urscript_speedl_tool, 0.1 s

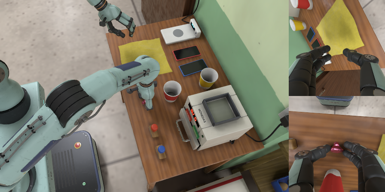R 12 995 483, 0 100 0, -28 0 96, 38, tips 0 -30 176, 15 30 178, -15 30 178. L -85 888 812, 56 82 -13, -80 57 19, 36, tips 0 30 177, 15 -29 178, -15 -29 178. Camera 1878, 1 89 45, 100 -1 0

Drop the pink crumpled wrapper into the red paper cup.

speedl(in_tool([0.000, 0.000, 0.000, 0.00, 0.00, 0.00]), a=5) # right
rq_move(205) # right
set_thumb([0.000, 0.000, 0.000]) # right
set_index([0.000, -0.013, 0.000]) # right
set_middle([0.000, -0.013, 0.000]) # right
speedl(in_tool([0.000, 0.000, 0.000, 0.00, 0.00, 0.00]), a=5) # left
rq_move(194) # left
set_thumb([0.000, 0.000, 0.000]) # left
set_index([0.000, 0.000, 0.000]) # left
set_middle([0.000, 0.000, 0.000]) # left
